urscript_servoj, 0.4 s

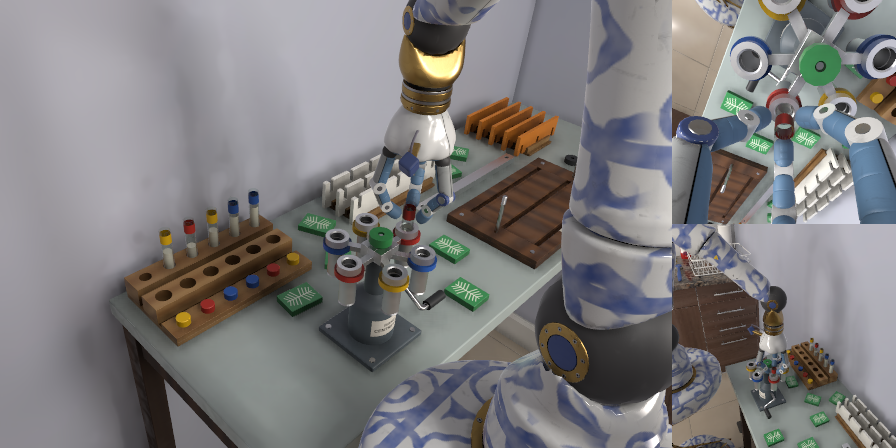R joints 17 9 -10 123 2 48 -28, 374 -158 202, 0 -1 -100, 100 -2 0, 24, tips 0 -21 146, 17 10 146, -17 10 146. Torso joints 534. Base. Camera -12 408 653, 55 -60 -58, -71 -70 5
servoj([0.2933, 0.1503, -0.1832, 2.1514, 0.0309, 0.8400, -0.4800])
rq_move(211)
set_thumb([0.000, -0.021, 0.146])
set_index([0.017, 0.010, 0.146])
set_middle([-0.017, 0.010, 0.146])
set_torso([0.534])
set_base([0.000, 0.000, 0.0000])

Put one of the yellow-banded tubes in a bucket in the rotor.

servoj([0.2909, 0.1248, -0.1841, 2.1256, 0.0238, 0.8905, -0.4735])
rq_move(206)
set_index([0.018, 0.011, 0.146])
set_middle([-0.019, 0.011, 0.147])
set_base([0.000, 0.000, 0.0001])
